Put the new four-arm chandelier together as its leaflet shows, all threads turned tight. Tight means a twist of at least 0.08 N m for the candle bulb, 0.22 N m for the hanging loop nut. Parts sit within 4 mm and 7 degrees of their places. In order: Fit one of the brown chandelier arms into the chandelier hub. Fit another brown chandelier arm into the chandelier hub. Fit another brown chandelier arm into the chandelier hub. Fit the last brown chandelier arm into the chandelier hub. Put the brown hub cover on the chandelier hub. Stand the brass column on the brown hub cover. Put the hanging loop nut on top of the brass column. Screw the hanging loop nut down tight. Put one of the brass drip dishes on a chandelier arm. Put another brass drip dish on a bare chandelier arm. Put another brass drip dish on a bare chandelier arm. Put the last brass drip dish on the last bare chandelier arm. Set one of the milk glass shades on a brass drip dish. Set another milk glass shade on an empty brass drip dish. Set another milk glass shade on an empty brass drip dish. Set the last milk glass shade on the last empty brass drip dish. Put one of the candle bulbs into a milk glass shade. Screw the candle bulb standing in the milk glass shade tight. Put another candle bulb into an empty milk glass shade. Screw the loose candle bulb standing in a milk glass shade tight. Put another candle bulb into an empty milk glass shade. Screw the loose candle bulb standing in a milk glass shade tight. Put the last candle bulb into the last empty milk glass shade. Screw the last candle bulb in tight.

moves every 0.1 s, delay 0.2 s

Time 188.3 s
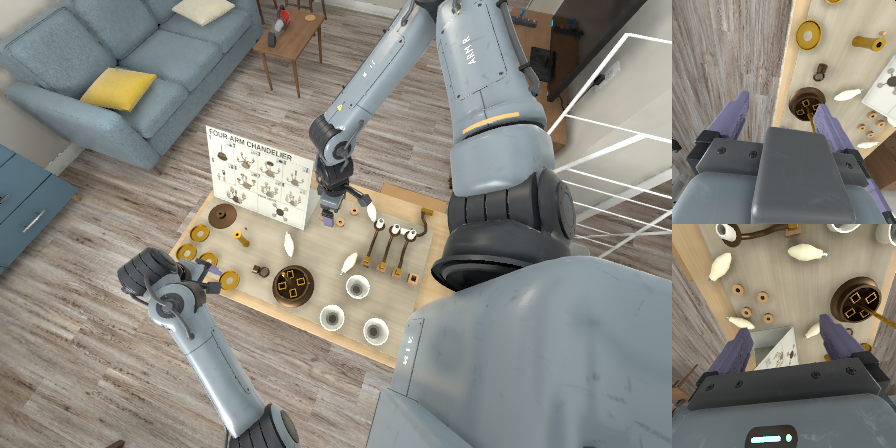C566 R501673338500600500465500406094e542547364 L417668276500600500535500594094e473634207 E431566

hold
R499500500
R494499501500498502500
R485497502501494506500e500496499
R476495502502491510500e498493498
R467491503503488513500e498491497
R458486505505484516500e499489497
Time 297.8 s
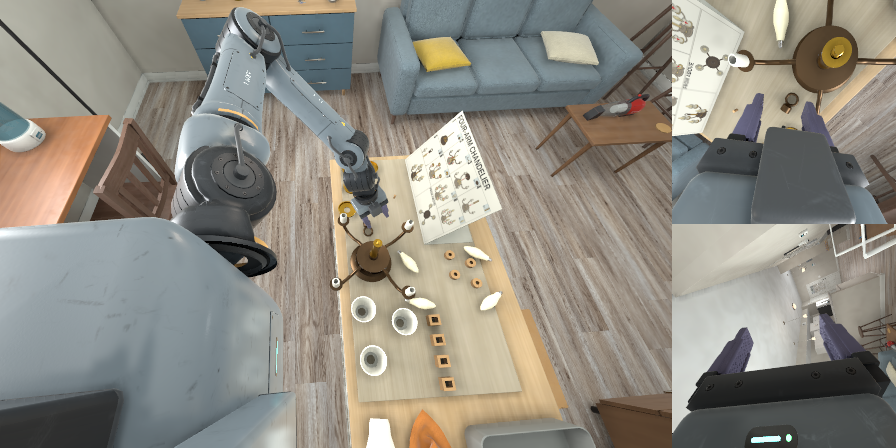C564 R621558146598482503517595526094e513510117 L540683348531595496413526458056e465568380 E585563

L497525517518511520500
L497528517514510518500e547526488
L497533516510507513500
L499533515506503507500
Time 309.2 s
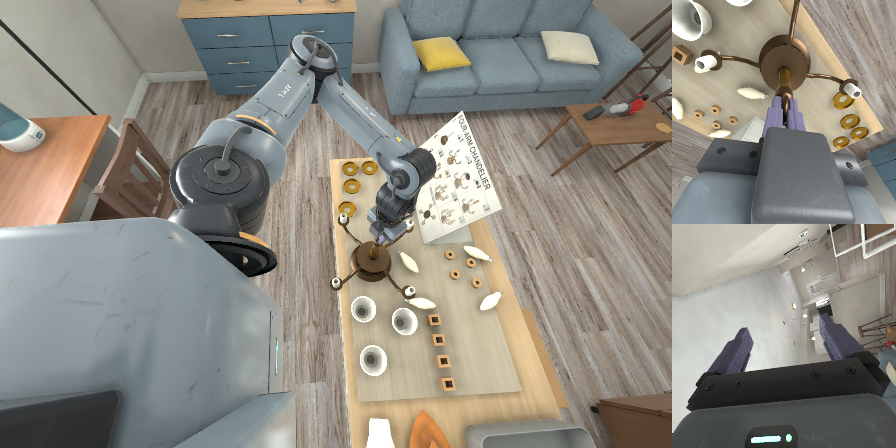C564 R621558146598482503517595526094e513510117 L539670325500600500438500579007e493577376 E585563

L500501500500519500500
L500502500500540500500
L500502500500551500500
L500502500500554500500e502496500
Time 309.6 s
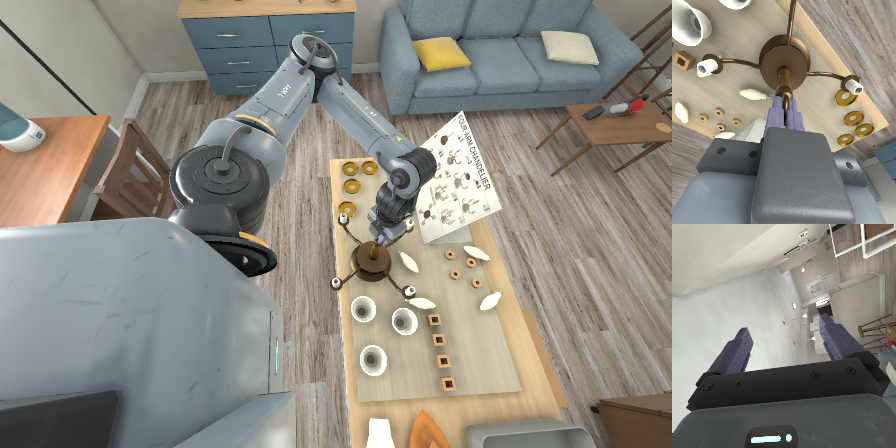C564 R621558146598482503516595526094e513510117 L539670325500600500448500585007e493577377 E585563

L500502500500555500500
L500502500500555500500
L500502500500555500500
L500502500500555500500
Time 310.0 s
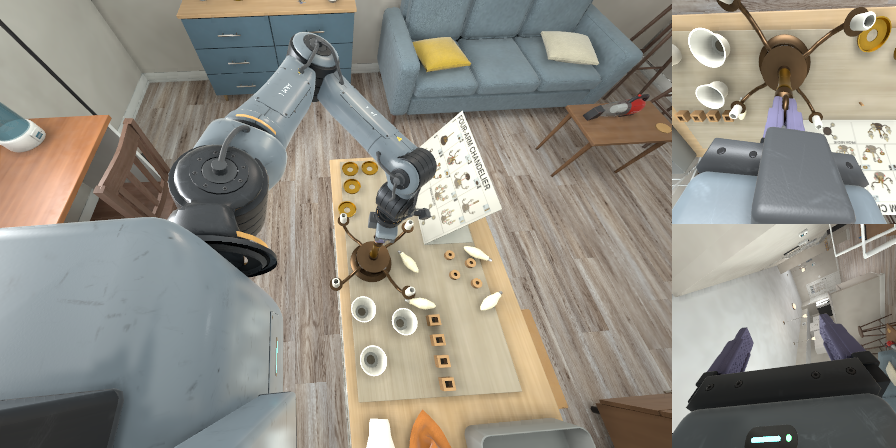C564 R621558146598482503516595526094e513510117 L539670325500600500525500597007e494576376 E585563

L500502500500555500500
L500502500500555500500
L500502500500555500500
L500502500500554500500
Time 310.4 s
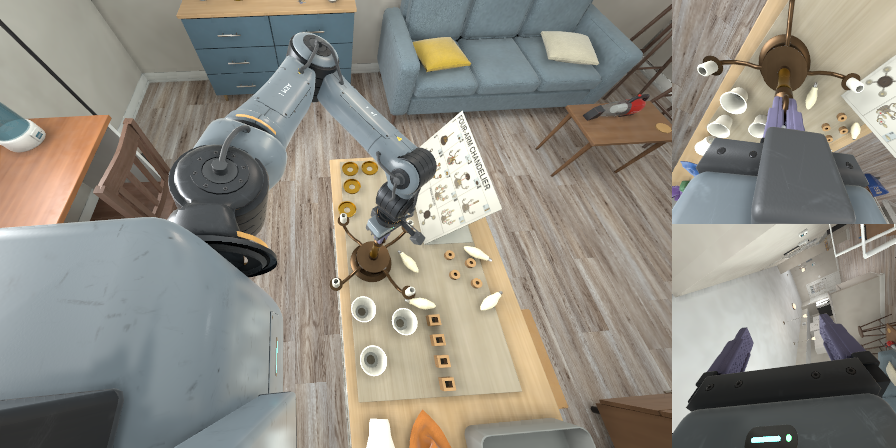C564 R621558146598482503516595526094e513510117 L539670325500600500588500547007e494576376 E585563

L500502500500550500500e502497500
L500502500500543500500
L500502500500527500500
L500501500500511500500
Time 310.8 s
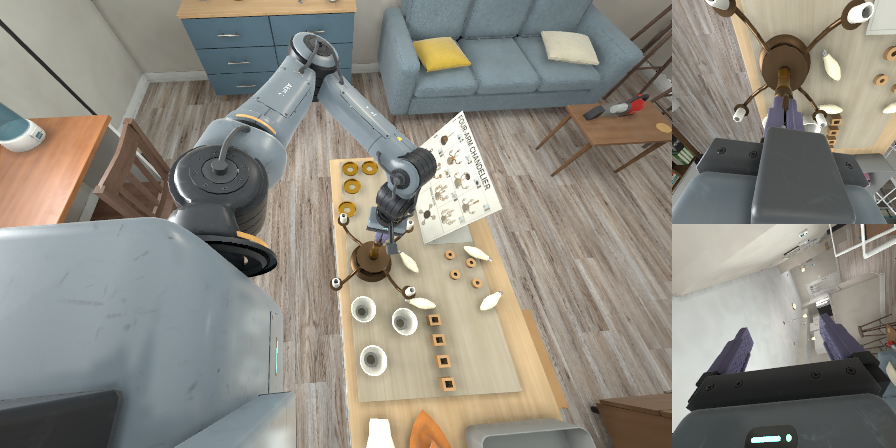C564 R621558146598482503517595526094e513510117 L539670325500600500595500469007e494575376 E585563

hold
hold
L500501500500500500540
L500501500500500500540
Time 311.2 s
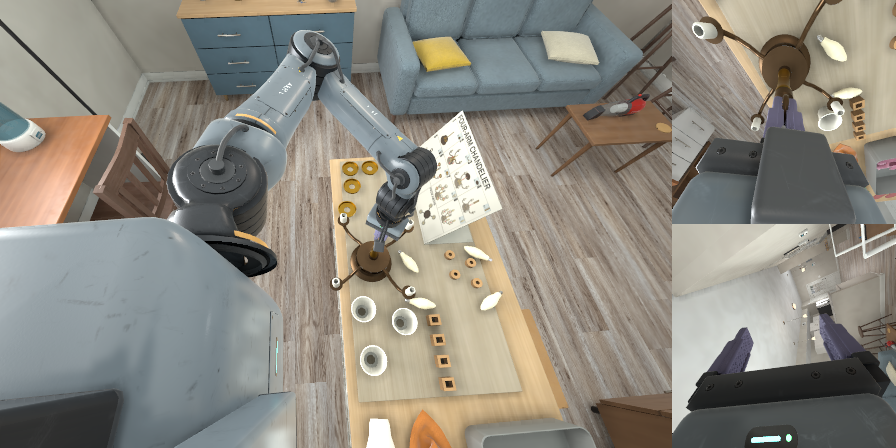C564 R621558146598482503516595526094e513510117 L539670325500600500585500447007e494575377 E585563

L500501500500500500540
L500501500500500500539
hold
hold
hold
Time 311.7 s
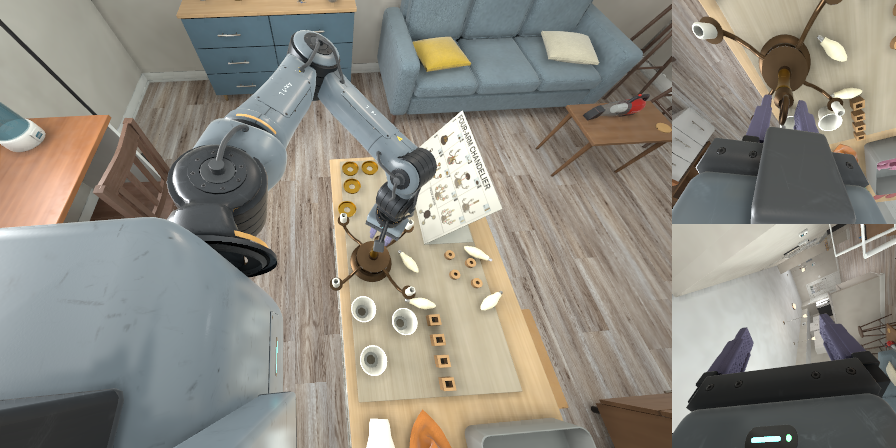C564 R621558146598482503516595526094e513510117 L539670326500600500585500447042e494575376 E585563

hold
L500500500500491500500
L500500500500470500500
L500500500500453500500
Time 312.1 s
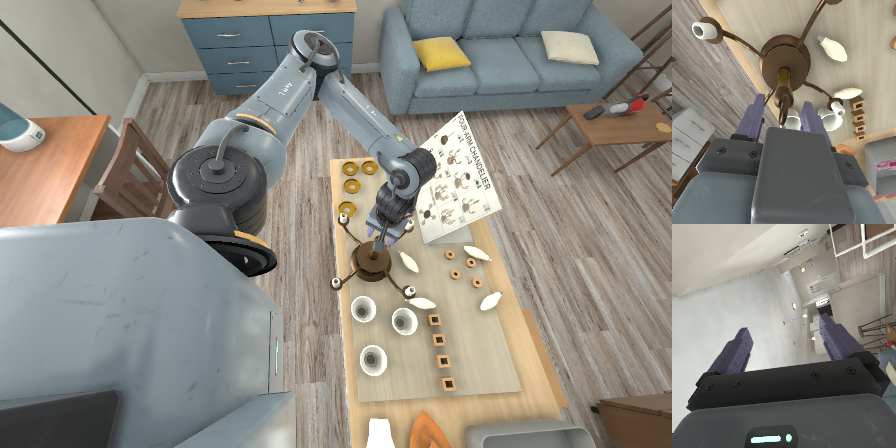C564 R621558146598482503516595525094e513510117 L539670325500600500585500447052e494575376 E585563

L501500500500447500500
L500500500500446500500
L500500500500447500500
L500500500500447500500e501497500
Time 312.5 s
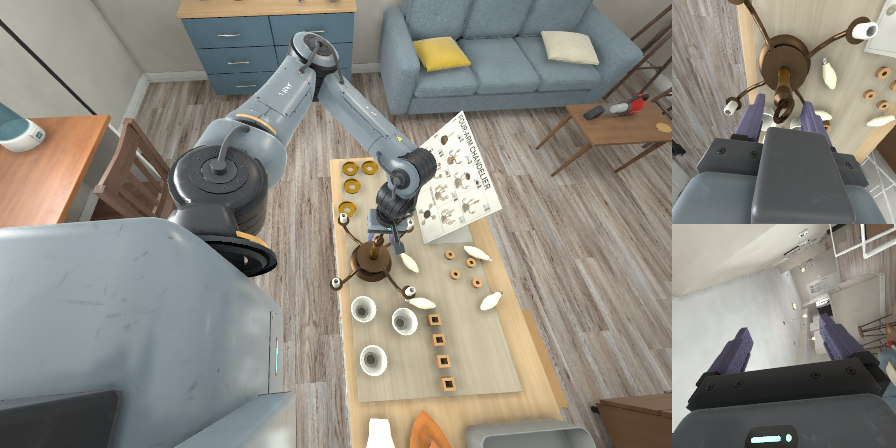C564 R621558146598482503516595525094e513510117 L539670325500600500600500505052e494576376 E585563

L500500500500446500500
L500500500500446500500
L499501500500446500500
L500500500500446500500
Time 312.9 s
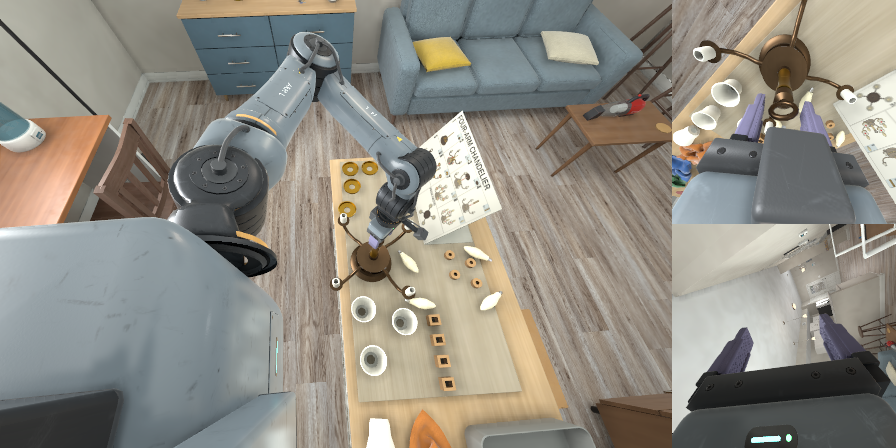C564 R621558146598482503516595525094e514510117 L539671325500600500564500577052e494576376 E585563

L500500500500447500500
L501500500500446500500
L500500500500446500500
L500500500500447500500e502499499
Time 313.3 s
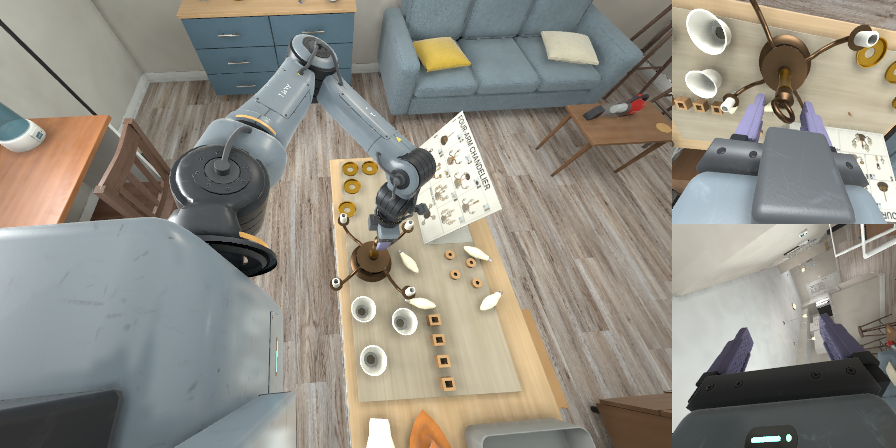C564 R621558146598482503516595526094e514510117 L539671325500600500487500599052e493577377 E585563

L500500500500447501500
L501500500500446500500
L500500500500446500500
L499500500500447500500
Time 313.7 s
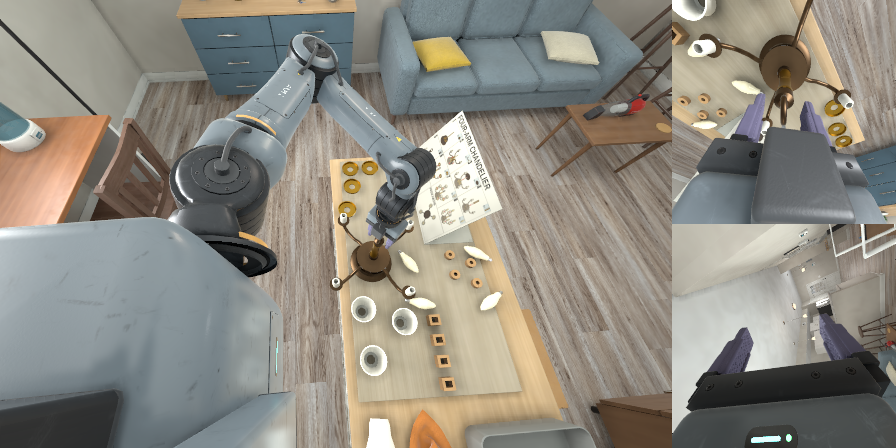C564 R621558146598482503517595526094e513510117 L539671325500600500419500558052e494577376 E585563

L500500500500447500500
L500500500500446500500
L500500500500446500500e502499499
L500500500500446500500
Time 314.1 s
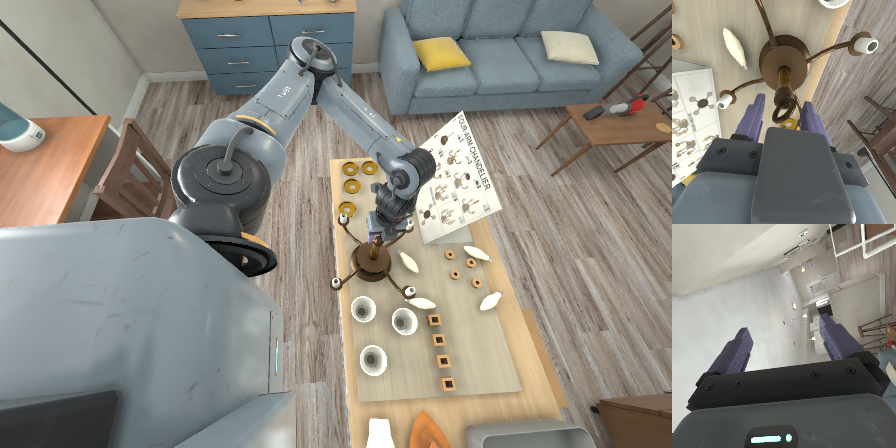C564 R621558146598482503517595526094e513510117 L539671325500600500402500480052e493578376 E585563

L501500500500446500500
L500500500500447500500
L500500500499447500500
L499500500499446500500
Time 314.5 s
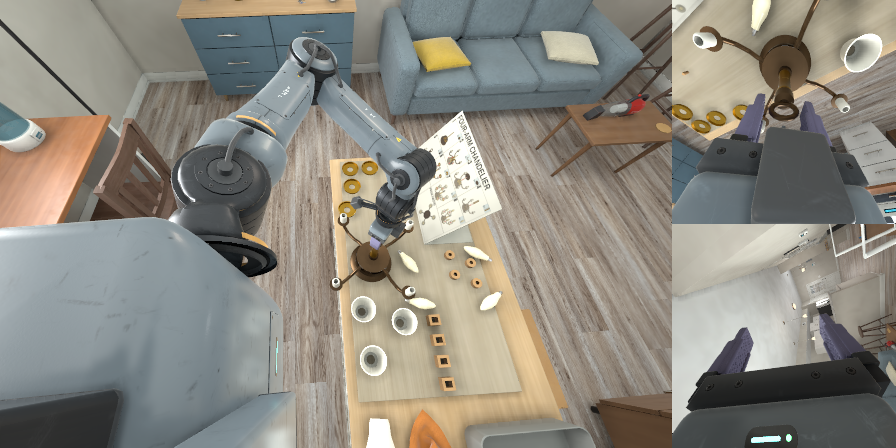C564 R621558146598482503516595525094e513510117 L539671326500600500448500415052e493578376 E585563

L499500500500446500500e501498500
L500500500500455500500
L501500500500476500500
hold
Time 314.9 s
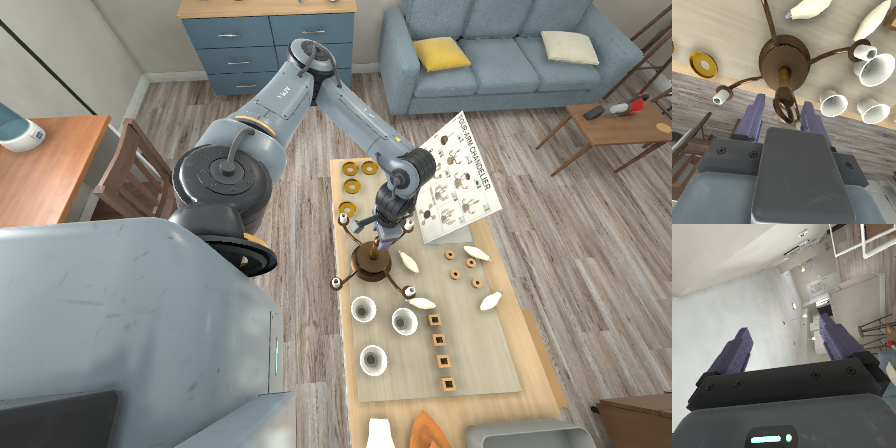C564 R621558146598482503516595526094e513510117 L539671325500600500527500404052e493578376 E585563

hold
L500500500500500500460
L500500500500500500460
L500500500500500500460
hold
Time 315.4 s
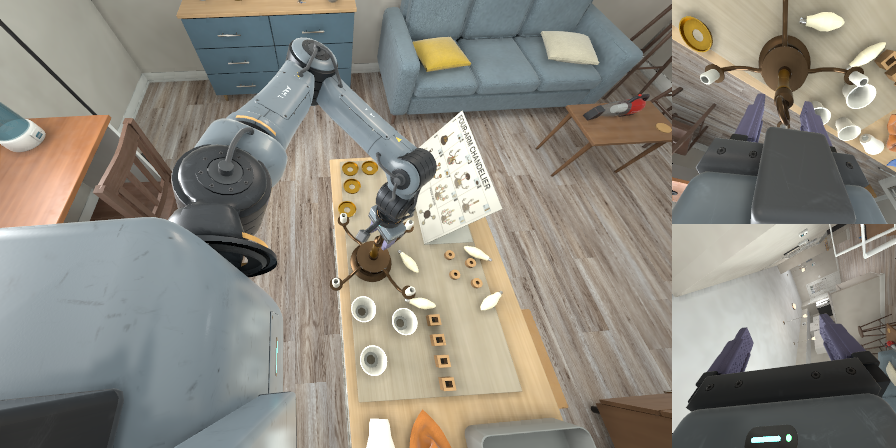C564 R621558146598482503516595526094e513510117 L539671326500600500547500412052e493578376 E585563

L500500500500500500460
L500500500500500500469
hold
hold
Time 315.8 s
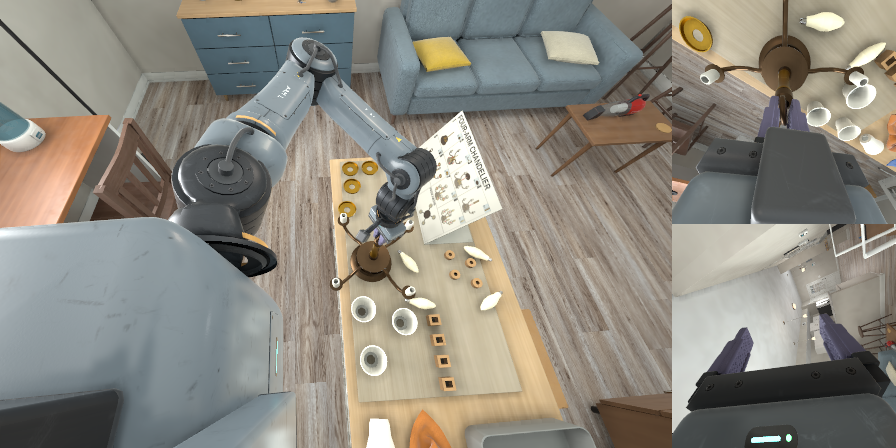C564 R621558146598482503516595525094e513510117 L539671325500600500547500412013e493578376 E585563

L500501500500502500500
L500501500500519500500
L500501500500540500500
L500501500500552500500
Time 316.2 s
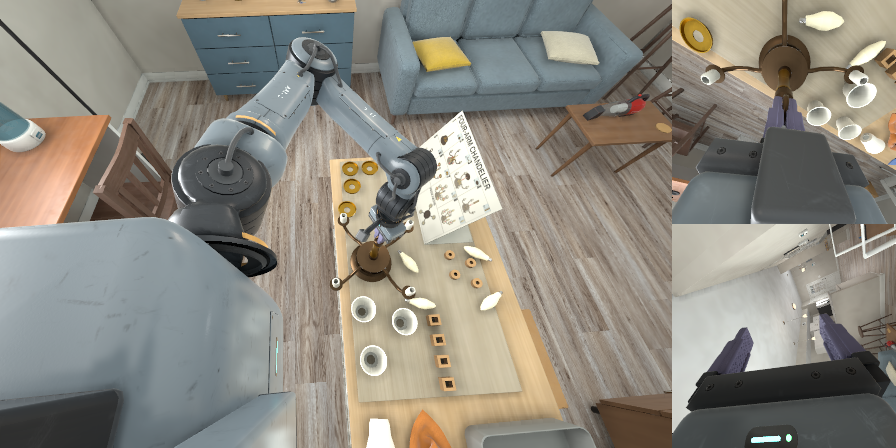C564 R621558146598482503516595526094e513510117 L539670325500600500543500410007e493578376 E585563

L500501500500555500500
L500501500500555500500
L500501500500555500500
L500501500500555500500e501498500
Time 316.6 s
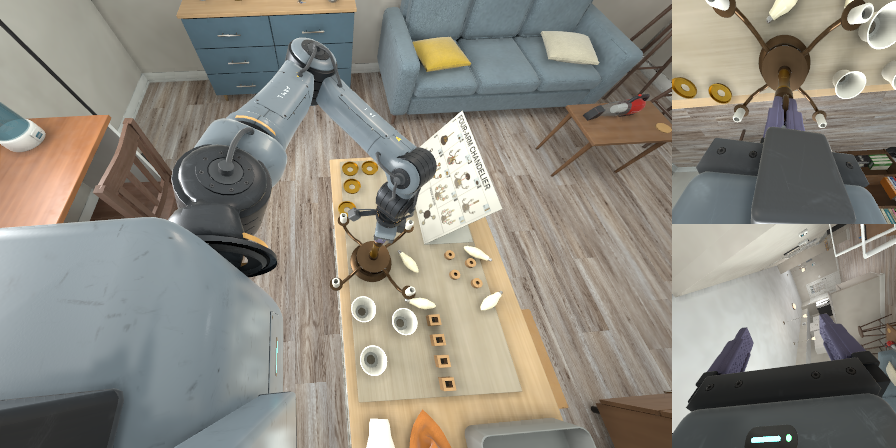C564 R621558146598482503516595526094e513510117 L539670325500600500468500405007e493578376 E585563

L500501500500555500500
L500501500500555500500
L500501500500555500500
L500501500500555500500e502497500
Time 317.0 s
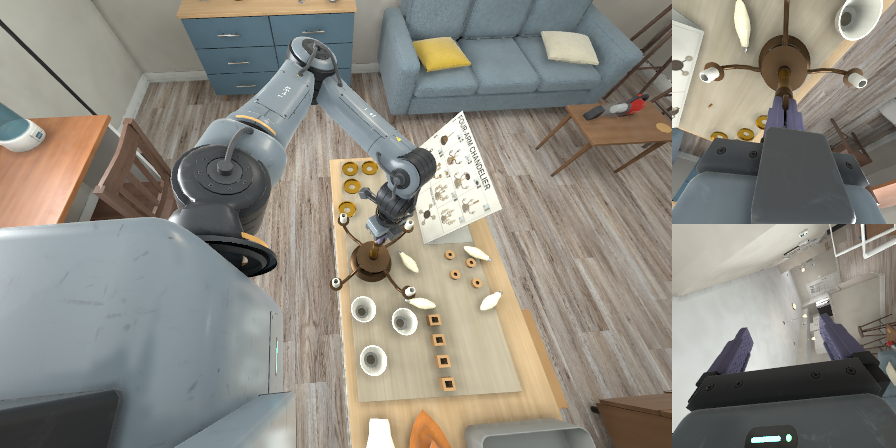C564 R621558146598482503516595525094e513510117 L539670325500600500408500460007e493578376 E585563

L500501500500554500500
L500501500500554500500
L500501500500555500500
L500501500500554500500
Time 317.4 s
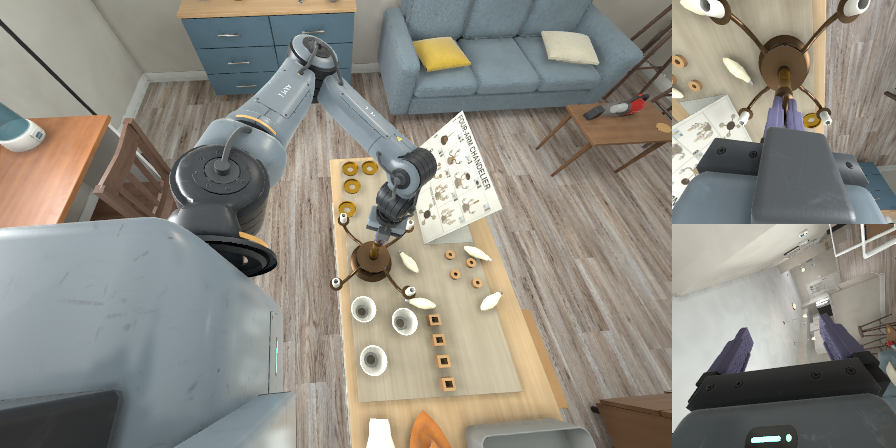C564 R621558146598482503516595526094e513510117 L539670325500600500409500541007e493577376 E585563

L500501500500554500500
L500501500500554500500
L500501500500555500500e502496500
L500501500500555500500
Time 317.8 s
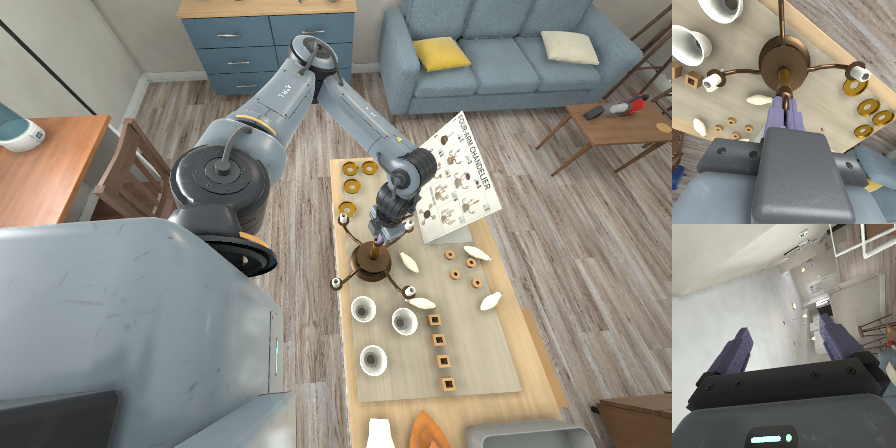C564 R621558146598482503516595526094e513510117 L539670325500600500468500595007e494577376 E585563

L500501500500554500500
L500501500500554500500
L500501500500555500500
L500501500500554500500
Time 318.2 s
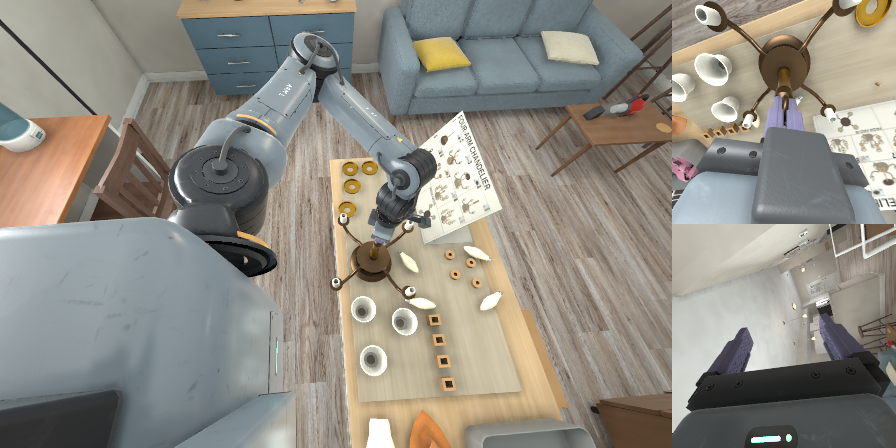C564 R621558146598482503516595526094e513510117 L539671325500600500549500587007e494576376 E585563

L500501500500554500500
L500501500500555500500e500497501
L500501500500554500500
L500501500500552500500
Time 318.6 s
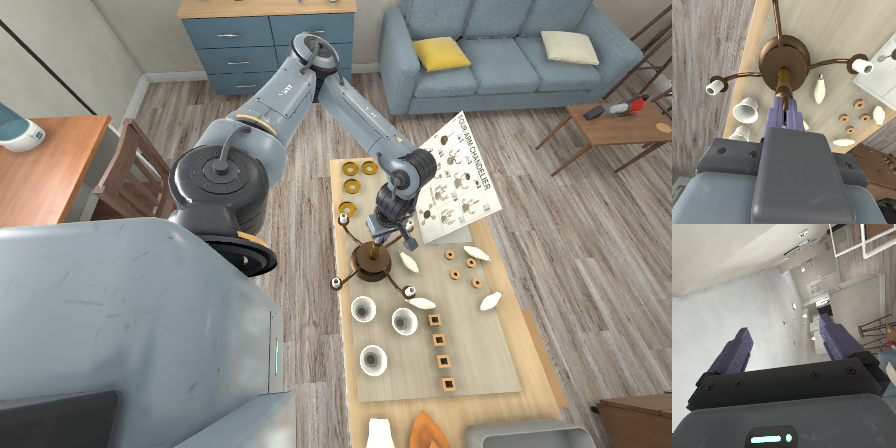C564 R621558146598482503516595526094e513510117 L539671325500600500597500522007e494576376 E585563

L500501500500548500500
L500501500500531500500
L500501500500512500500
hold
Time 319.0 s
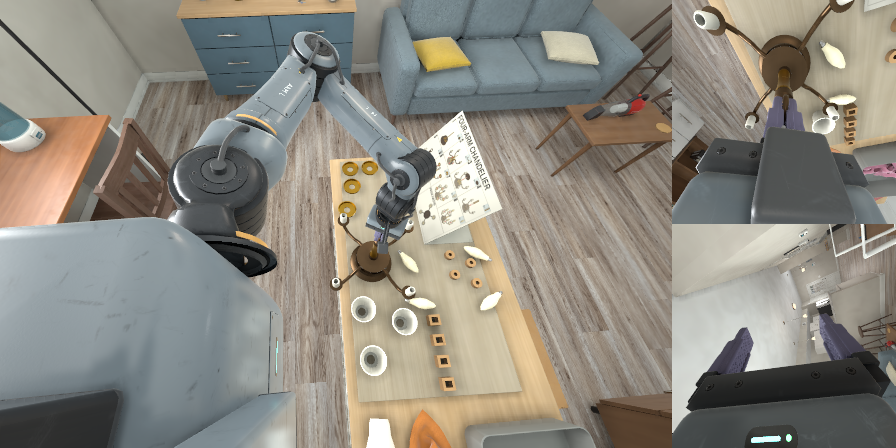C564 R621558146598482503516595526094e513510117 L539671325500600500587500451007e494576376 E585563

hold
L500501500500500500540
L500501500500500500540
L500501500500499500540
L500501500500499500540
L500501500500500500540
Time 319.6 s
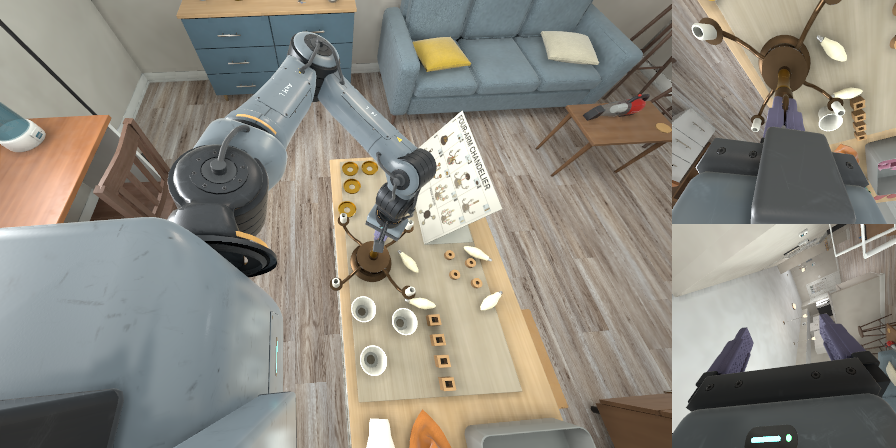C564 R621558146598482503516595526094e513510117 L539671325500600500584500446007e494576376 E585563

L500500500500500500527
hold
hold
L500500500500491500500
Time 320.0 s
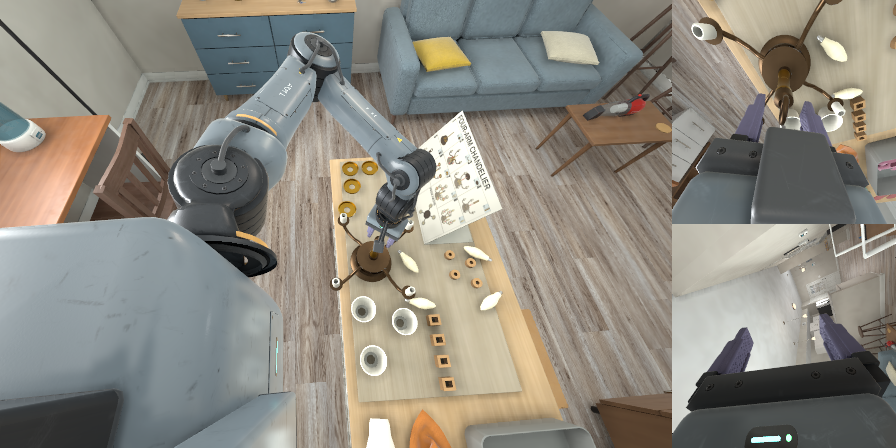C564 R621558146598482503516595526094e513510117 L539671325500600500585500447051e494576376 E585563

L500500500500470500500
L500500500500453500500
L500500500500447500500e501498500
L500500500500447500500
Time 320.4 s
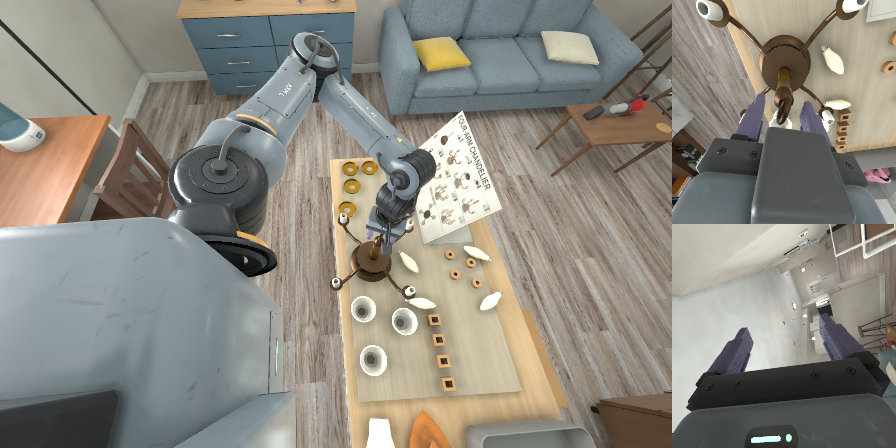C564 R621558146598482503516595525094e513510117 L539671325500600500597500475051e494576376 E585563

L501500500500447500500
L500501500500446500500
L500500500500446500500
L500500500500446500500
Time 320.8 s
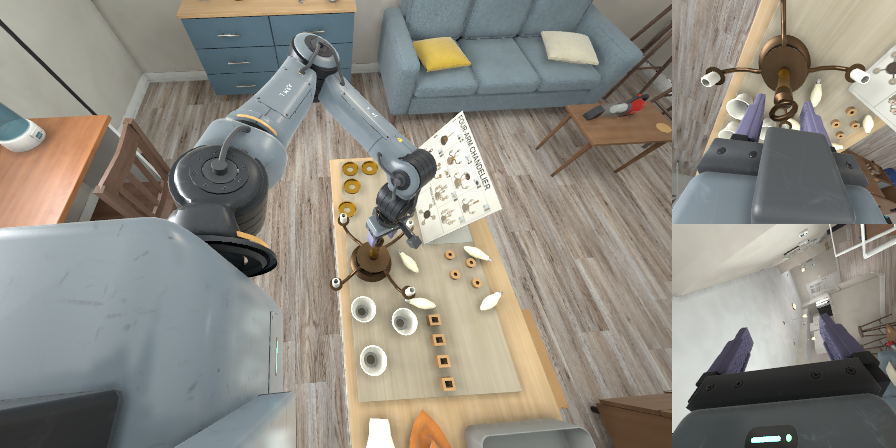C564 R621558146598482503516595525094e513510117 L539671325500600500585500553051e494576376 E585563

L500500500500446500500
L500500500500446500500e500499500
L499500500500447500500
L500500500500447500500
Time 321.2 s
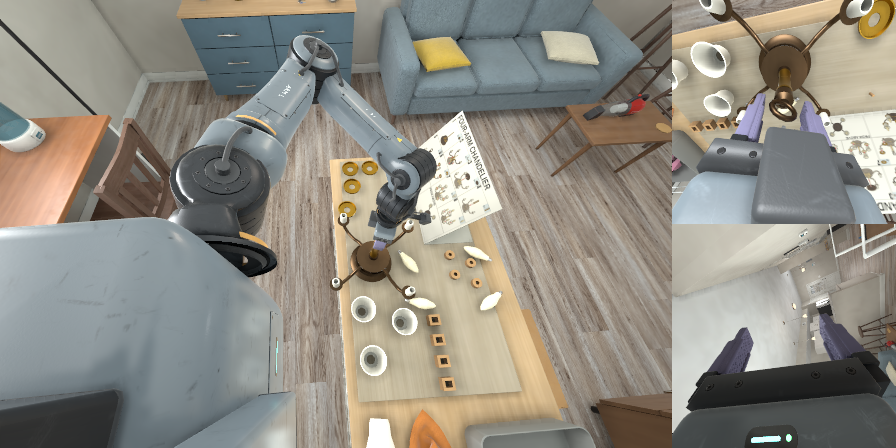C564 R621558146598482503516595525094e513510117 L539671325500600500518500598051e494577376 E585563

L500500500500446500500
L500500500501446500500
L500500500501446500500
L500500500500446500500e501498500
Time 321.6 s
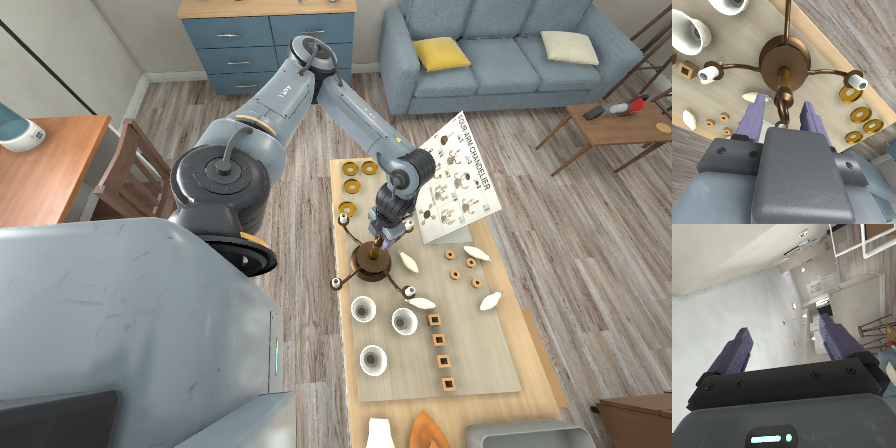C564 R621558146598482503516595526094e513510117 L539671326500600500440500580051e493577376 E585563

L500500500499446500500
L500500500500446500500
L500500500500446500500
L500500499500447500500
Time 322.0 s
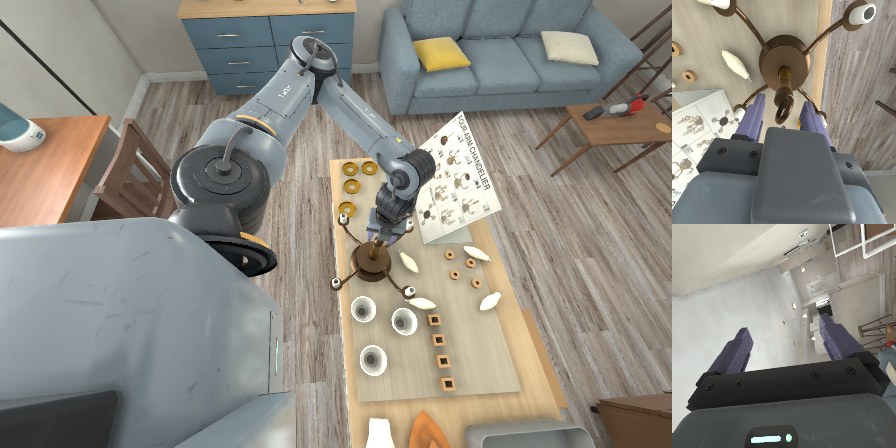C564 R621558146598482503516595526094e514511117 L539671326500600500401500511051e493577376 E585563

L500500500500447500500
L500500500500447500500
L500500500500446500500e501499500
L500500500500446500500
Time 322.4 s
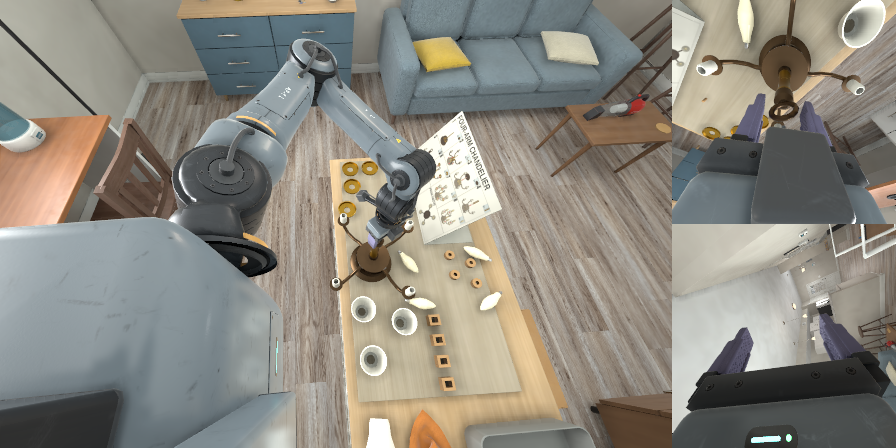C564 R621558146598482503516595526094e514511117 L539671325500600500424500435051e493578376 E585563

L501500500500446500500
L500500500499446500500
L500500500499446500500
L499500500500455500500
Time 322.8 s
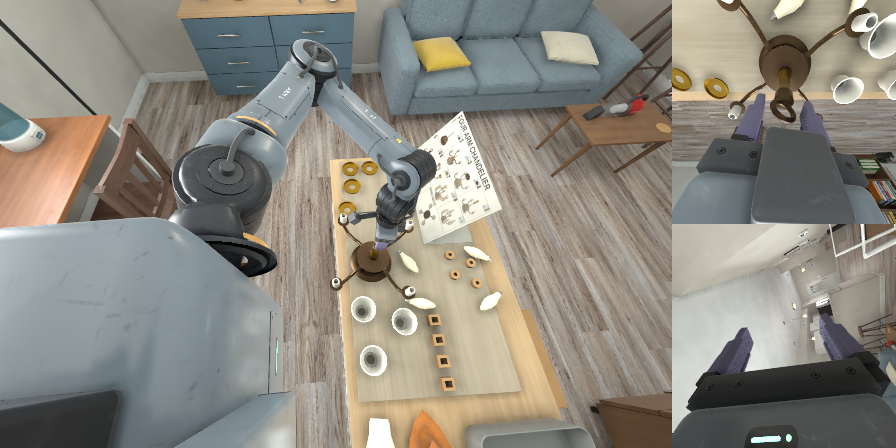C564 R621558146598482503516595526094e514510117 L539671325500600500496500400051e493579376 E585563

L500500500500476500500
hold
L500500500
hold
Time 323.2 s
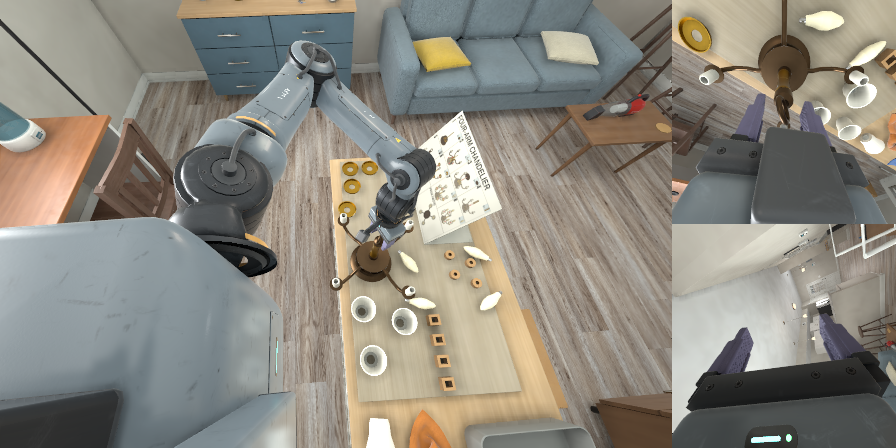C564 R621558146598482503516595525094e514510117 L539671326500600500547500412051e493579376 E585563

L500500500500501500460
L500500500500500500460
L500500500500500500460
hold
hold
